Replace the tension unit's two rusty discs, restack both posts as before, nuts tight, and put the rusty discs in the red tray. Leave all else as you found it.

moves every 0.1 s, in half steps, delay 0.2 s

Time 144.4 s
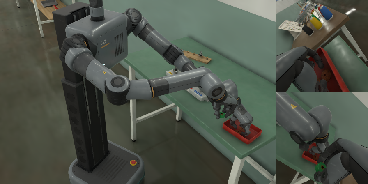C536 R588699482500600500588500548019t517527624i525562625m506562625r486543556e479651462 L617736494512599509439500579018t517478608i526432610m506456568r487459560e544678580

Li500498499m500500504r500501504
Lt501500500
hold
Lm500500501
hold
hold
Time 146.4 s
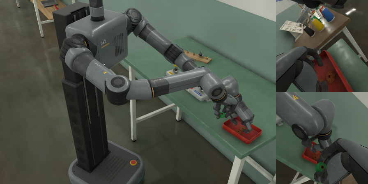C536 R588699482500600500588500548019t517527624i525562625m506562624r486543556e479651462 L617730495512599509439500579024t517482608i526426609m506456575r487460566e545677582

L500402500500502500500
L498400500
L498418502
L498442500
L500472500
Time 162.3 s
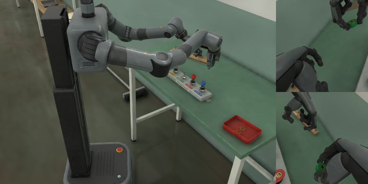C536 R598699589500600500544500590019t517526623i525562625m506562624r486543556e521651510 L580708634501600491400500498024t517482608i526425609m506456575r487460566e478686676

L550518596500486500500
L549520595500486500500
L549522595502484500500
L547520593502486498500
L546518589500486498500
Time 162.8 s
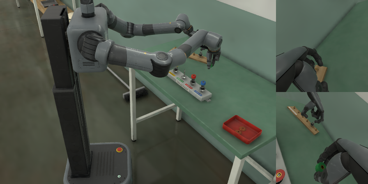C536 R598699589500600500544500590019t517526623i525562625m506562624r486543556e521651510 L592712658501600491401500487024t517482608i526425609m506456575r487460566e481682677

L537516572500488498500
L525512550502492500500
L511506525
hold
L500500498500500498500
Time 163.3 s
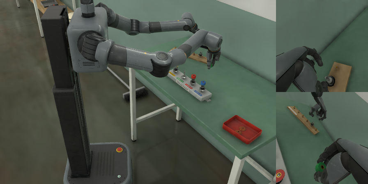C536 R598699589500600500544500590019t517526623i525562625m506562624r486543556e521651510 L603717680501600492403499476024t517482608i526425609m506456575r487460566e489676674

hold
hold
L500514500
L500530500
L500542500
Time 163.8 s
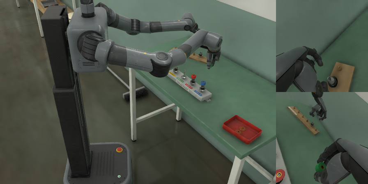C536 R598699589500600500544500590019t517526623i525562625m506562624r486543556e521651510 L604717680502600492403500476024t517482608i526425609m506456575r487460566e489676674

L500548500
L500550502
L500544500
L500532500
Rt501513497 L498520500
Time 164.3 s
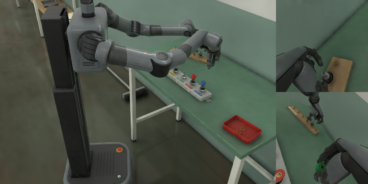C536 R598699589500600500544500590019t517526623i525562625m506562624r486543556e521651510 L604728680502600492403500476024t517482608i526425609m506456575r487460566e489679672

L498510500
hold
hold
Lt500497500i500503500
Lt500495500i499505500
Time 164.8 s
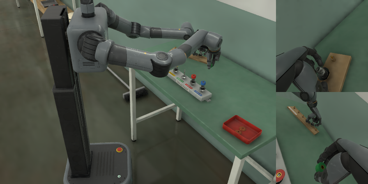C536 R598699589500600500544500590019t516526623i525562625m506562625r486543556e521651510 L603733680502600492403500476024t517482608i526425609m506456575r487460566e489680670

Li499505500
Lt500497500i499505500
Li499505500
Lt500498500i499506500
Lt500502500i500501499
Lt501499499i500502498m500500498r500500498
